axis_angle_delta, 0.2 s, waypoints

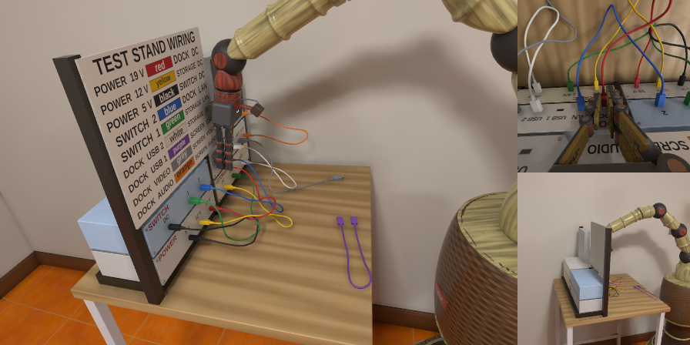R 727 -213 153, 18 -3 -98, 19 98 1, 10. Base. Camera 515 573 549, 14 -87 -48, -99 -10 -10

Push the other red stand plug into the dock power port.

position: 0.8 -0.1 0.2; rotation: -0.10 -0.99 0.09 0.6; gripper: 0.0
base: 0.0 0.0 0.0
